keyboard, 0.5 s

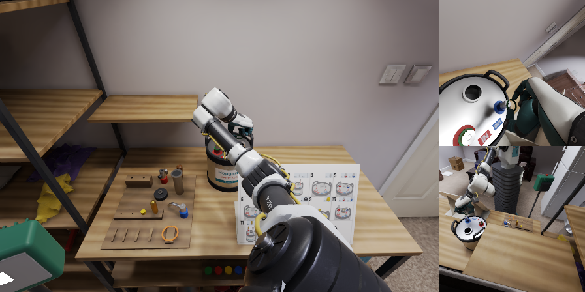R 80 506 692, 3 100 1, 88 -3 47, 12, tips 17 28 106, 17 66 108, 6 44 69, -10 40 61, -21 40 56. Base. Head -56 38. Camera 772, 0 62 79, 100 0 0

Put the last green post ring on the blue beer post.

> d13 f20 w4 e8 x3
